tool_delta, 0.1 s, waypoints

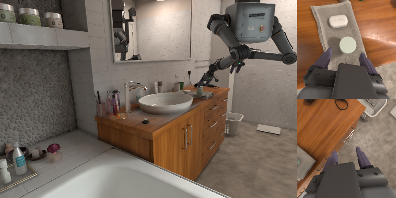R 876 152 1751, -9 90 42, 98 -1 21, 60. L 514 257 1609, -28 82 50, 87 0 50, 88. Base. Camera 544, -1 23 97, 100 3 0

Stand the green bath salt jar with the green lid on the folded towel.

R500500500 L496499445500500501500 B500500500
